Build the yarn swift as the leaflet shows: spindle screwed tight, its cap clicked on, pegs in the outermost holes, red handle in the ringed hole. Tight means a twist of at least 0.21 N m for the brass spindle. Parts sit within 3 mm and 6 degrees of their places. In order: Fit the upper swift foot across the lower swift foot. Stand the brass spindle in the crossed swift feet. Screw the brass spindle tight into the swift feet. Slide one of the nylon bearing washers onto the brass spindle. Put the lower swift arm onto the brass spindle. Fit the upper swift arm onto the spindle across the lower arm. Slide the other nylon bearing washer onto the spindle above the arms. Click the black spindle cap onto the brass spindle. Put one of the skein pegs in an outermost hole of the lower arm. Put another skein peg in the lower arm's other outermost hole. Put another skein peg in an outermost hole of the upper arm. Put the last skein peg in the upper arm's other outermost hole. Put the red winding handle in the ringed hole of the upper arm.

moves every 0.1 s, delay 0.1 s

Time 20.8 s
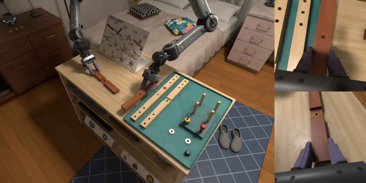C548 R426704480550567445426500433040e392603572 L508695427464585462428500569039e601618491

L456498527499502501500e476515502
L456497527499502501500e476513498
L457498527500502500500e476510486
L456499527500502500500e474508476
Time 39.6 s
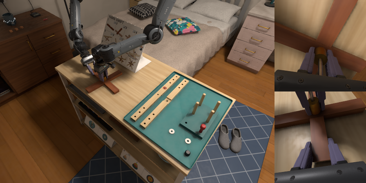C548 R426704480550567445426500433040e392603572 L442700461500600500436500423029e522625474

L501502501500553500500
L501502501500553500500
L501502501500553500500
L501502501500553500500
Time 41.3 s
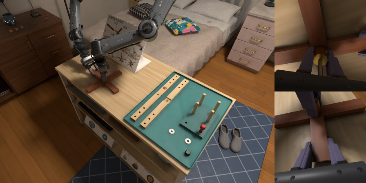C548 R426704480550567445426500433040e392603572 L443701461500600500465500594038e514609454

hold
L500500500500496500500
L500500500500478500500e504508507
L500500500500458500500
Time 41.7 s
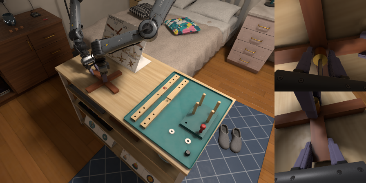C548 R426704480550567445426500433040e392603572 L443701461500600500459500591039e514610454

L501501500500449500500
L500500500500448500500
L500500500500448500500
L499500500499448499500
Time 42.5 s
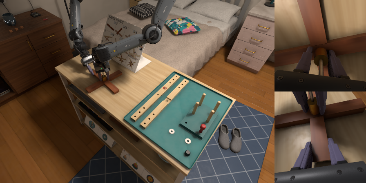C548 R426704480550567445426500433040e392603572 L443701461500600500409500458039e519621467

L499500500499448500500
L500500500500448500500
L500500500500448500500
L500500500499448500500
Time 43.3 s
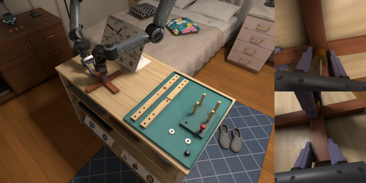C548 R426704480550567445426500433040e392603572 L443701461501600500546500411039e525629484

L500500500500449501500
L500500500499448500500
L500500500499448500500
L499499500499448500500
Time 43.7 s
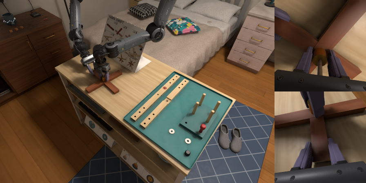C548 R426704480550567445426500433040e392603572 L443701461500600501596500471039e527631490

L500500500499448500500
L500500500500449500500
L500500500500449500500
L500500499499452500461
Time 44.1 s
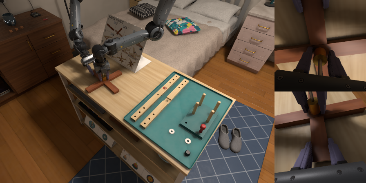C548 R426704480550567445426500433040e392603572 L443701461500600501587500549039e525631494

L500500499499470500500
hold
L500500500500499500500
hold
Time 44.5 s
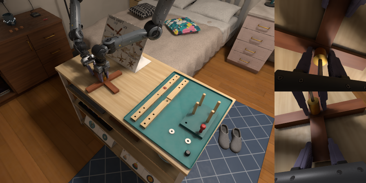C548 R426704480550567445426500433040e392603572 L443701461500600500564500577039e524630495

hold
L500500500500504500500
L500500500500523500500
L500500500500543500500
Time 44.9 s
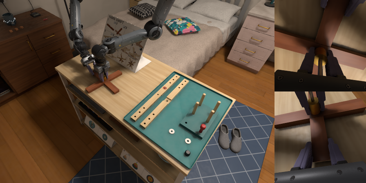C548 R426704480550567445426500433040e392603572 L443701461500600500569500573029e524630495

L500500500500551500500
L500500500500552500500
L500500500500552500500
L500500500500552500500
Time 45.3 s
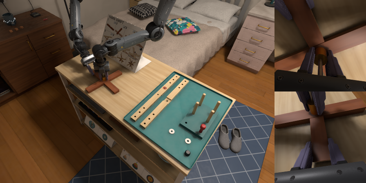C548 R426704480550567445426500433040e392603572 L443701461500600500600500504029e526631493

L500500500500552500500
L500500500500552500500
L500500500500552500500e497497486
L500500500500552500500
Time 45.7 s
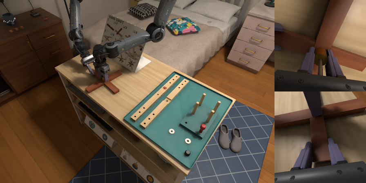C548 R426704480550567445426500433040e392603572 L443701461500600500572500431029e527630489

L500500500500552500500
L500500500500552500500
L500500500500552500500
L500500500500552500500
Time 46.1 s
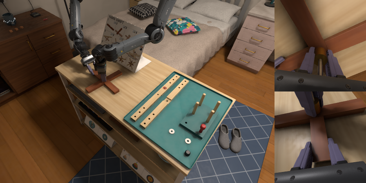C548 R426704480550567445426500433040e392603572 L443701461500600500500500400029e525629482

L500500500500552500500
L500500500500552500500
L500500500500552500500
L500500500500552500500
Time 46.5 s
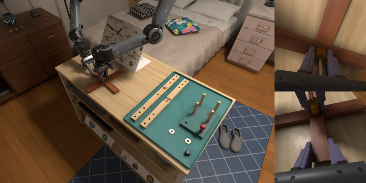C548 R426704480550567445426500433040e392603572 L443701461500600500428500431029e522625474

L500500500500552500500
L500500500500552500500
L500500500500552500500
L500500500500552500500
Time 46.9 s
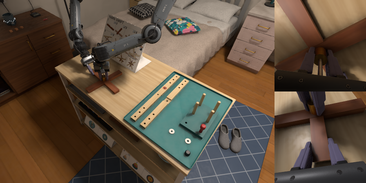C548 R426704480550567445426500433040e392603572 L443701461500600500400500505029e518619464

L500500500500552500500
L500499500500552500500
L500499500500552500500
L500500500500548500500
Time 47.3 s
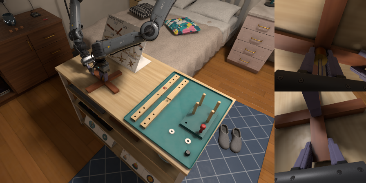C548 R426704480550567445426500433040e392603572 L443701461500600500434500575029e515613457

L500499500500530500500
hold
hold
L500499500500500500500
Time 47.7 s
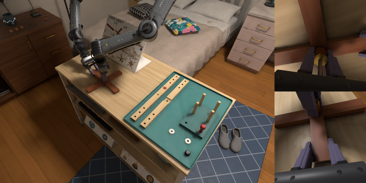C548 R426704480550567445426500433040e392603572 L443701461500600500465500594029e514610454

L499499500500500500510
hold
hold
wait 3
L501501500500496500500
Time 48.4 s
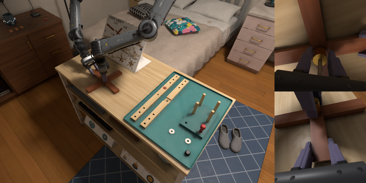C548 R426704480550567445426500433040e392603572 L443701461500600500465500594039e513609454

L501501500500478500500
L500500500500458500500
L500500500500449500500e506513514
L500500500500448500500
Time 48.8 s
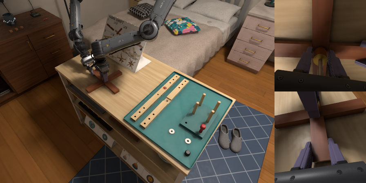C548 R426704480550567445426500433040e392603572 L443701461500600500436500577039e515612455

L500501500500448500500
L500500500500448500500
L500500500500448500500
L499500500500448500500e506514520
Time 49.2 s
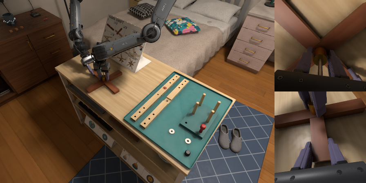C548 R426704480550567445426500433040e392603572 L443701461500600500400500507039e518617462

L500500500500447500500
L501501500499448499500
L500500500499448499500
L499500500500448500500
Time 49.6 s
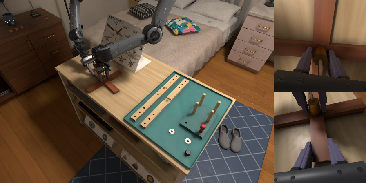C548 R426704480550567445426500433040e392603572 L443701461500600500426500433039e520623471

L500500500500448500500
L500500500499448500500
L499500500499448500500
L500500500499448500500
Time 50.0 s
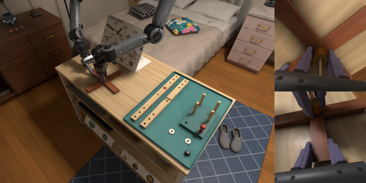C548 R426704480550567445426500433040e392603572 L443701461500600500497500400039e524628480

L500500500499449500500
L500500500499449500500
L500500499499448500500
L500500500499448501500
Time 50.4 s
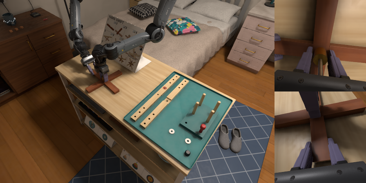C548 R426704480550567445426500433040e392603572 L443701461501600500570500429039e526630487

L499500500499449501500
L499500500500448500500
L499500500500448500500
L501500500500448500500
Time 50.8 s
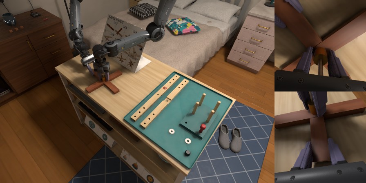C548 R426704480550567445426500433040e392603572 L442701461500600500600500501039e526631492

L501500500499449500500
L500500500499452500500
L500500499500470500500
hold
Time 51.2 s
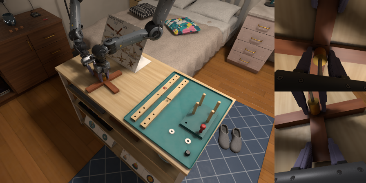C548 R426704480550567445426500433040e392603572 L443701461500600500570500571039e524630495

hold
L500500500499501499461
hold
L500500500500500500500
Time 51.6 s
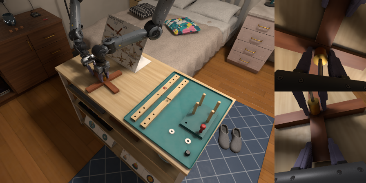C548 R426704480550567445426500433040e392603572 L443701461500600500564500577039e523630495

hold
hold
hold
L499500500500504500500
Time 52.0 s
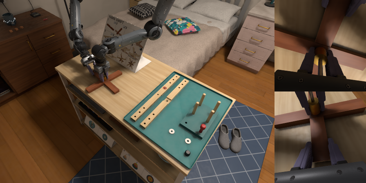C548 R426704480550567445426500433040e392603572 L443701461500600500564500577029e524630495

L499500500500523500500
L499500500500542500500
L500500500500550500500
L500500500500552500500
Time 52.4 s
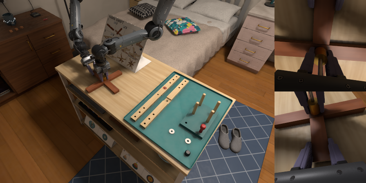C548 R426704480550567445426500433040e392603572 L443701461500600500586500552029e525630494

L500500501501552500500
L500500501501552500500
L500500501500552500500
L500500500500552500500e499498487
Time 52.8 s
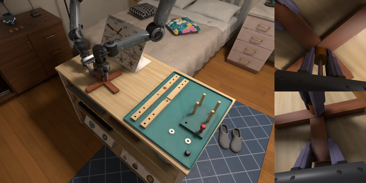C548 R426704480550567445426500433040e392603572 L443701461500600500597500474029e527631491

L500500500501552500500
L500500500500552500500
L500500500500552500500
L500500500500552500500
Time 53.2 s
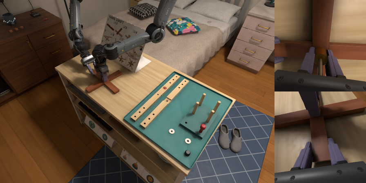C548 R426704480550567445426500433040e392603572 L443701461500600500548500412029e526630485

L500500500500552500500
R500500500500500500500 L500500500500552499500
L500500500500552499500
L500500500500552500500
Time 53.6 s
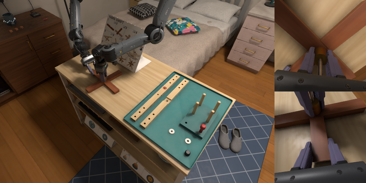C548 R426704480550567445426500433040e392603572 L443701461500600500470500405029e523627478

L500500500500552500500
L500500499500552499500
L500500499500552500500
L500500500500552500500
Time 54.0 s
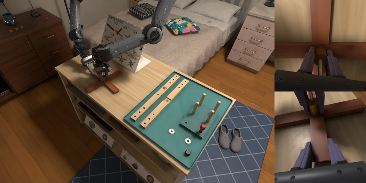C548 R426704480550567445426500433040e392603572 L443701461500600500410500456029e520622468

R500500500 L500500500500552500500
L500500500500552500500
L500500500500551500500
L500500500500552500500
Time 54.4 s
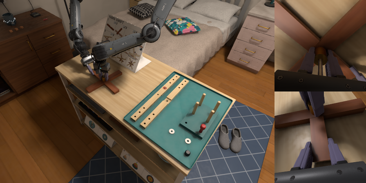C548 R426704479550567445426500433040e392603572 L443701461500600500406500534029e516616460

L500500500500552500500
L500500500500548500500
L500499500500530500500
hold
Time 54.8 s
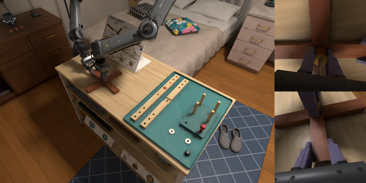C548 R426704479550567445426500433040e392603572 L443701461500600500457500590029e514610454

hold
L499499500500500500500
hold
L499499500500500500510
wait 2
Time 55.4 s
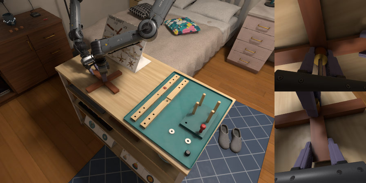C548 R426704480550567445426500433040e392603572 L443701461500600500465500594029e513609454

hold
L500500499
hold
L501500500500496500500
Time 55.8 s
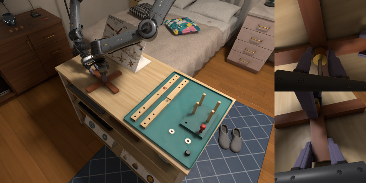C548 R426704480550567445426500433040e392603572 L443701461500600500465500594039e513609454

L500500500500478500500
L500500500500458500500
L500500501500449500500e508514514
L500501501500448500500
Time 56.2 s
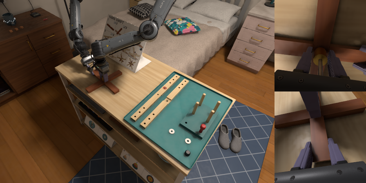C548 R426704480550567445426500433040e392603572 L442701461500600500429500570039e514611455

L501501500500448500500
L501500499499448500500
L500500500499448499500
L499500501500448500500
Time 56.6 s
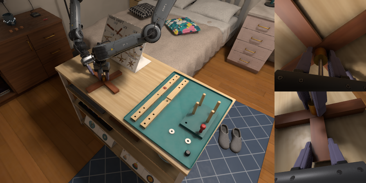C548 R426704480550567445426500433040e392603572 L443701461500600500400500497039e518617462

L499500500500448500500
L501501500500447500500e508515523
L500500500499448500500
L501500500499448500500
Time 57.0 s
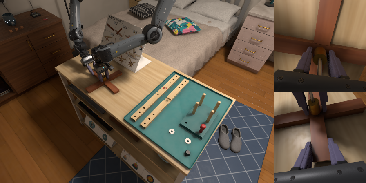C548 R426704480550567445426500433040e392603572 L443701461500600500433500426039e520623470

L499500500500448500500
L500501500500448500500
L500500500499448500500
L500500500499449500500
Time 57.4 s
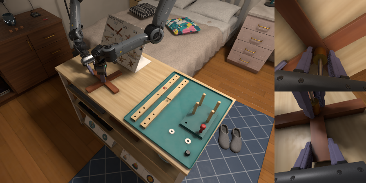C548 R426704480550567445426500433040e392603572 L443701461500600500508500400039e524628480

L500500500500449500500
L500500500500448500500
L500500500499448500500
L499500500499448500500
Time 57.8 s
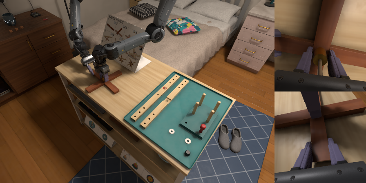C548 R426704480550567445426500433040e392603572 L443701461500600501577500436039e526630487

L499500500499448500500
L500500500499449500500
L501500499500449500500
L500500500500448500500
